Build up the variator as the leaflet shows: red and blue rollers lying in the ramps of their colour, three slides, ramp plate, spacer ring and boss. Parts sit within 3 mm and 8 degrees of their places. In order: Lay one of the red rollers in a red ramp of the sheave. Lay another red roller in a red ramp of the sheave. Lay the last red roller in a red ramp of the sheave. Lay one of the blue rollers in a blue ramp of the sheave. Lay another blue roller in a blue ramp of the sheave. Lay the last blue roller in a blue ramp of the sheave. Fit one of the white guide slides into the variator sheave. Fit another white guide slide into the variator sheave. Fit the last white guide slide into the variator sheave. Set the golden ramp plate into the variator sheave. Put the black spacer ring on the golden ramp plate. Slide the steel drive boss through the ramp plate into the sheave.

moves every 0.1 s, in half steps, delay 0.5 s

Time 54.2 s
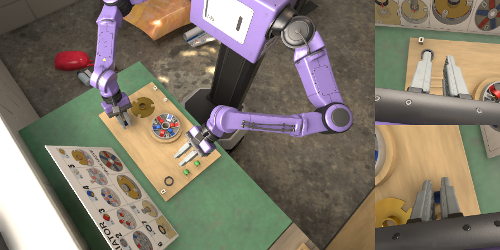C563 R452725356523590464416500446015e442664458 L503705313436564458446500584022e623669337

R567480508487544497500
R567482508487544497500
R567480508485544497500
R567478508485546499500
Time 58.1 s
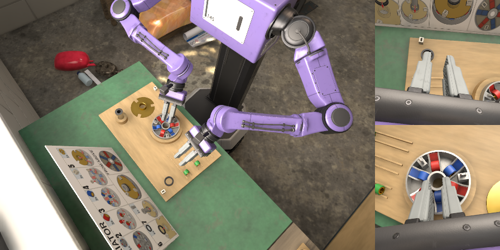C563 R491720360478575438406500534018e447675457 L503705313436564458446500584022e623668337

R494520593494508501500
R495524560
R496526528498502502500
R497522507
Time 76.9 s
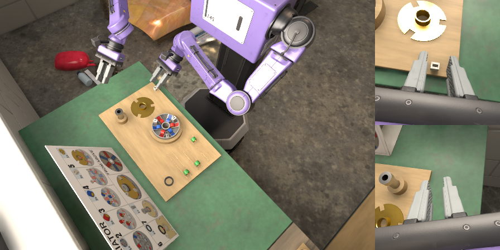C563 R426706394461564434414500551021e442654513 L477725406444566451434500576032e561697369

L500500500500500500480
hold
hold
hold
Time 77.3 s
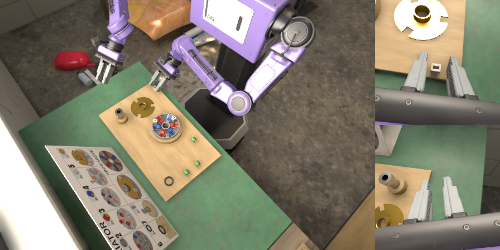C563 R426706394461564434414500552021e442654513 L475729404444566451434500575032e562699369

hold
hold
hold
L500486500
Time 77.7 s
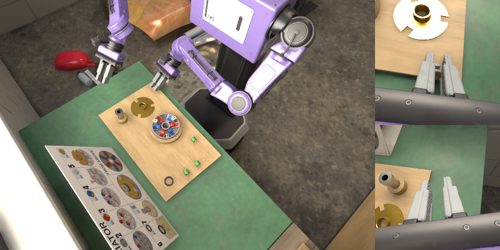C563 R426706394461564434414500551021e441654513 L475729404444566451434500576015e563699369

L501472496
L506448480500506500500e505488474
L511438457500510500500
L520444424500520500500
L526462394500526500500
L533478378500532500500
L534486372500534502500
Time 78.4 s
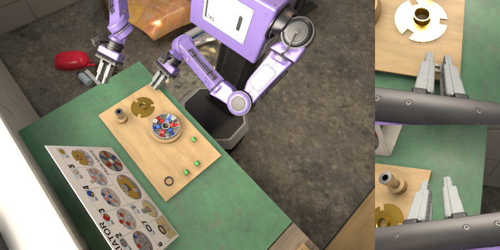C563 R426706395461564434414500551021e441654513 L475727404443566451435500576015e562698369

L536488372500534502500e640474437
L536488372500534500500e636464446
L536488372500534500500e625454454
L534486372500534500500e614444459
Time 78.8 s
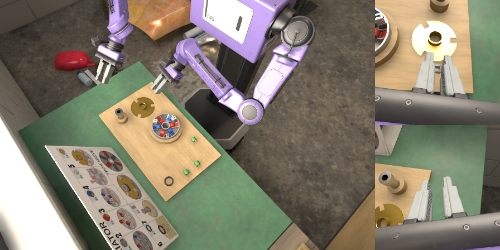C563 R425706395461564434414500551021e442654513 L478718391438567458444500583015e570696359

L531488379500532502500
L528492392500530502500
L520506424500520502500
L512518459500512502500
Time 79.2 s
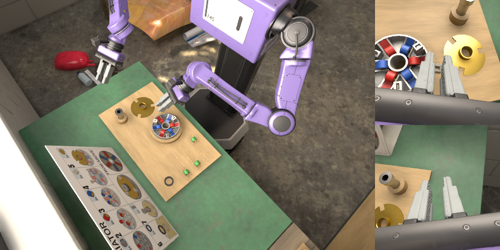C563 R426705395461564434414500551021e442654513 L484716366431567473464500593015e597690345

L505520485
hold
hold
hold
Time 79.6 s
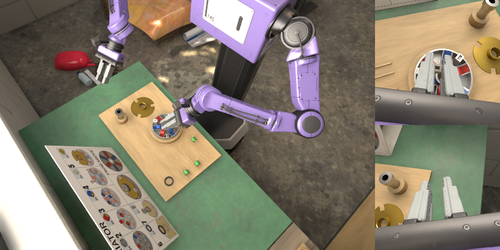C563 R426705394461564434414500551021e442654513 L489715349427567485480500598015e610682340

hold
L500502500
L500506500
L500510500
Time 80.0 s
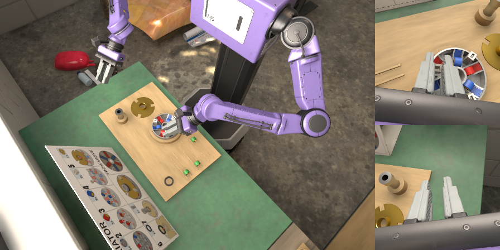C563 R426706395461564434414500552021e442654513 L490717346426566487483500599015e613680340

L500512502
L500514502
L500514500
L500514500
L500510500
L500506500
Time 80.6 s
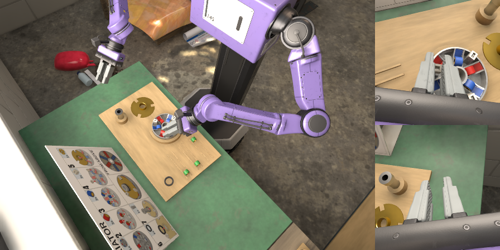C563 R426706394461564434414500551021e442654513 L490718346426566487483500599015e613681340

L500504500
hold
hold
hold
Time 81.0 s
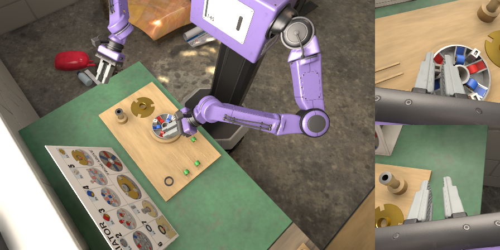C563 R426705394461564434414500551021e442654513 L490721346426566487483500599015e613681340

L500500500500500500506
hold
hold
hold
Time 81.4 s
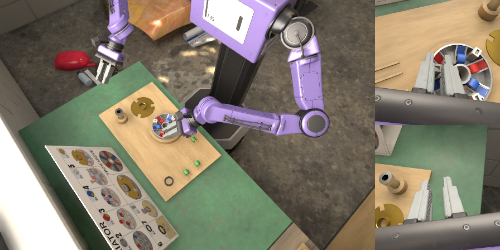C563 R426705394461564434414500551021e442654513 L490722346426566487483500599015e613682340

L500498500
L500488500
L498478502
L489466517500502500500
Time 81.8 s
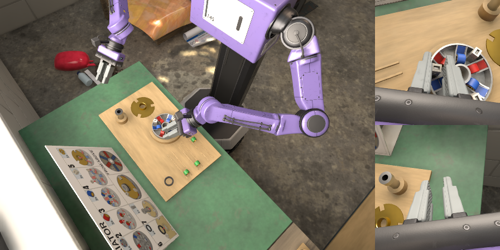C563 R426706394461564434414500551021e442654513 L490722346426566487483500599021e613682341

L477462538500508500529e474504495
L459472566500514500500e455518501
L447486587500518502500
L438498601500520502500
L437502606500520502500
L435504606498520502500
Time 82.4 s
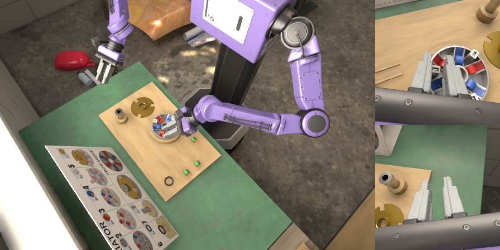C563 R426705394461564434414500551021e442654513 L489719346426566487483500599021e613681340

L437504604498520502500e419526524
L439516589500518502500e428528528
L447528569500514502500
L460536543
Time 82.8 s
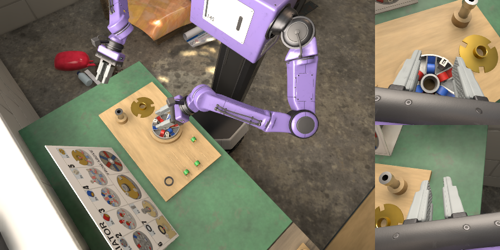C563 R426705394461564434414500552021e442654513 L481715359425566494492500600050e604684341

L476532522
L489522506
hold
hold
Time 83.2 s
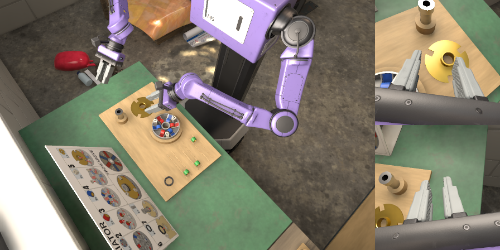C563 R426706394461564434414500552021e441654513 L471717377424565503504500600050e590689344

L500500500
hold
hold
L498506498
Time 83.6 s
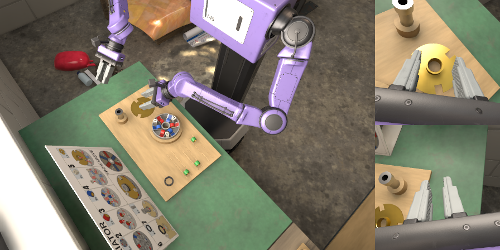C563 R426706394461564434414500552021e442654513 L465722382424565505507500600050e585692348

L494514499
L490526500
L486530501
L486530501
L488524501
L494516499
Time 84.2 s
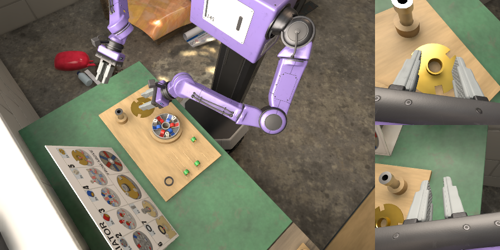C563 R426705394461564434414500551021e441654513 L465723382424564505507500600050e585692348

L498508500
hold
L500500502500500500478
hold
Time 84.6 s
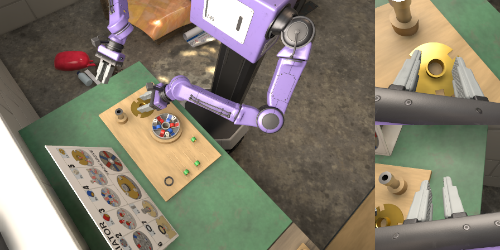C563 R426706394461564434414500552021e442654513 L463728382424565505507500600050e583693349

hold
hold
hold
hold
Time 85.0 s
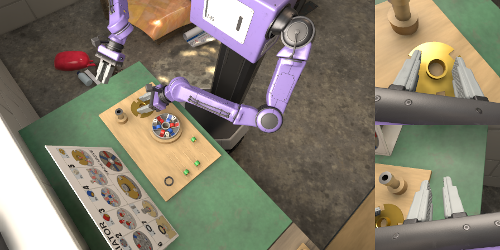C563 R426706394461564434414500551021e441654513 L462729382424564505507500600050e583694350

hold
L500486500
L502470498
L512440487500494500500e504484483
L527420472500486500500e517478476
L552422448500474500500e541478473
L574438427500464500500e563480472
L591456409500456500500e578482475
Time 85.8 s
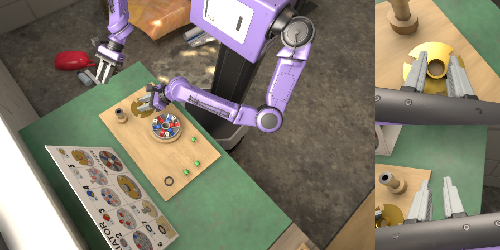C563 R426706394461564434414500551021e441654513 L462729382424565505507500600032e583694350

L596470404500452500500
L593486408500454500500
L581504419498458500500
L556520445500472500500
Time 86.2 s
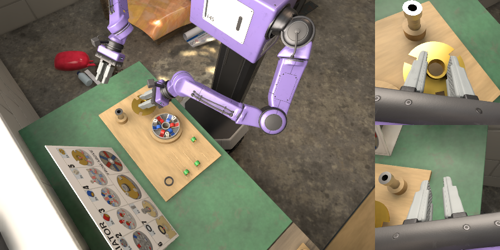C563 R425706394461564434414500551021e442654513 L466718379424565500500500600032e585690346

L531530471500484500500
L512524487
hold
L500504500
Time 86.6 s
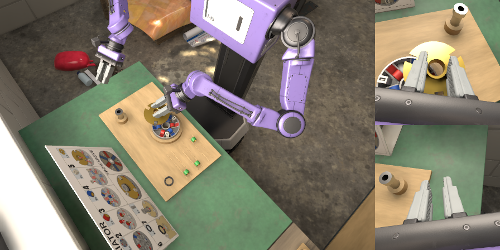C563 R426706394461564434414500551021e442654513 L481712363426565481475500597032e599687342

hold
hold
hold
L500500500500500498500
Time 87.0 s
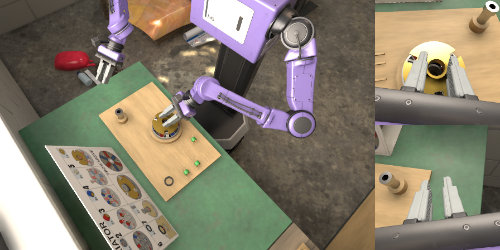C563 R426706394461564434414500551021e442654513 L488716356429565472463499593032e606687342

L500502500501500496500
L500506500
L502508500
L502512500
L502514500e502508508
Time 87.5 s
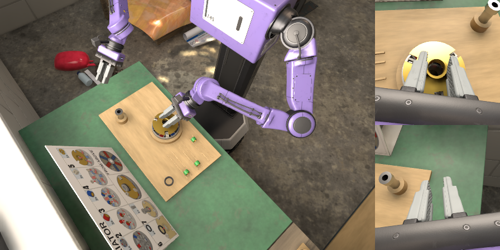C563 R426706394461564434414500552021e442654513 L488717356429565472463500593032e605687343

L502516500e502510508
L502518500e500510508
L500520500
L500518498501500496506
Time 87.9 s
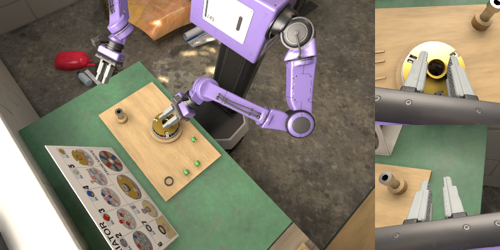C563 R426706394461564434414500551021e441654513 L488717356430566472463500593032e605687342

L500514498
hold
hold
hold
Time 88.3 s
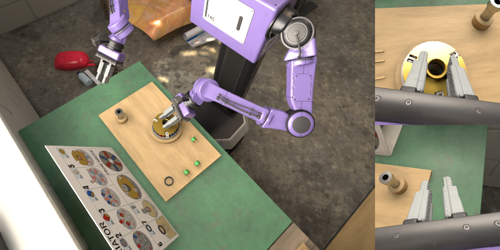C563 R426705395461564434414500551021e441654513 L488718356430565472463500593032e605688343

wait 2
L500506498
L500500500
L500494498502496498500
L502490498500494500500
L502490500500492502500
L502492502500492502500
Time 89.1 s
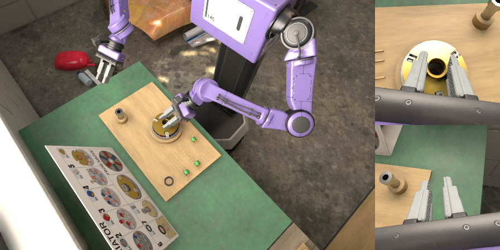C563 R426705395461564434414500551021e442655513 L488719356430566472463500593032e605688343

L500494502500492500500
hold
hold
hold
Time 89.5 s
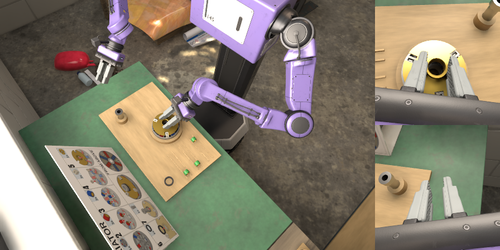C563 R425706394461564434414500552021e441655513 L488718356431566471461500592032e604688343

hold
L502500500
L500502500
L500506500
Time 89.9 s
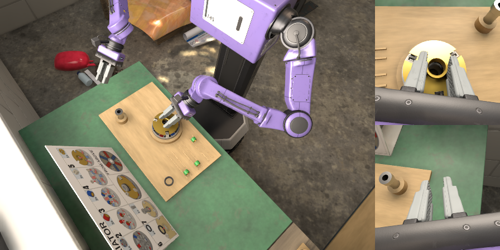C563 R425705394461564434414500552021e441654513 L488717356432566468457500590032e603688343

L500510500
L502512500500502500500
L502514500
L502514500
L500514500
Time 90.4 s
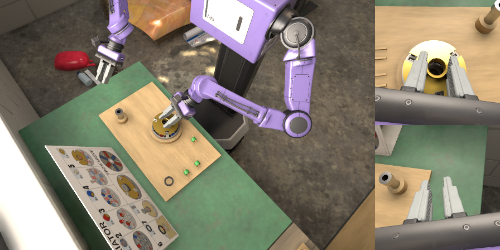C563 R426706394461564434414500551021e442654513 L488718356432566468457500590032e603688343

hold
L500504502
hold
hold
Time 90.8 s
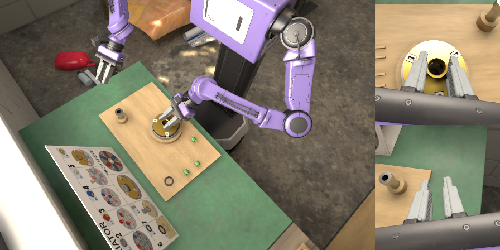C563 R426706394461564434414500551021e442654513 L488719356432566468458500591032e604689343

hold
L500500500500500500510
L500500500500500500509
hold
hold
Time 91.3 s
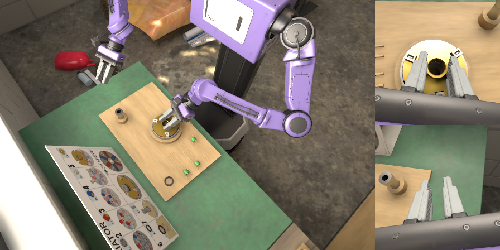C563 R426706394461564434414500551021e442654513 L488721356432566469458500591032e604689344

L500498500
L500488500
L501476496500498500500
L506468470500494500500
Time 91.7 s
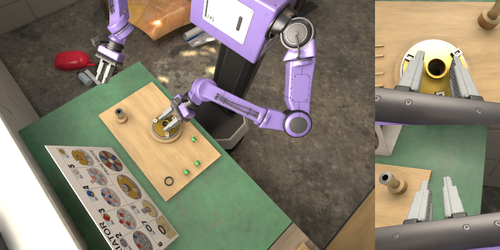C563 R426705394461564434414500551021e442654513 L488721356432566469458500591041e604689344

L511470438500488500511e514482491
L516482404498484502500e527482492
L522498383498480502500e531484493
L525510370498476502500e531484493
L526512365498476502500e525486494
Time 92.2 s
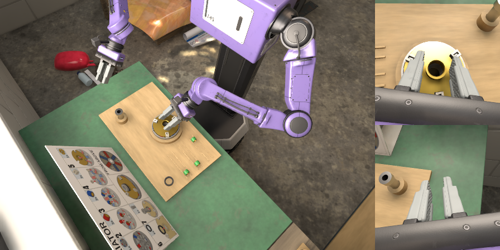C563 R426706394461564434414500551021e442655513 L488719355432566468457500590041e604688343

L524512364497476503500e520488496
L524514366497476503500e514490497
L523516372497476503500e506494499
L521518387498478502500
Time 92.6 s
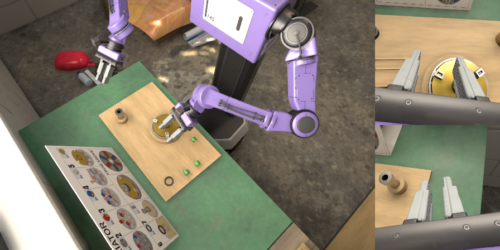C563 R426706394461564434414500551021e442654513 L491716340435566462449500586052e607685342

L511524420
L500524453
L496520480
L496510493500498500500
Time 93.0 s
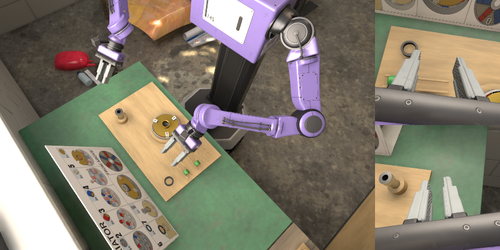C563 R426705394461564434414500552021e442654513 L494718317440564452437500578052e611683341

L500504498
hold
hold
L498506498
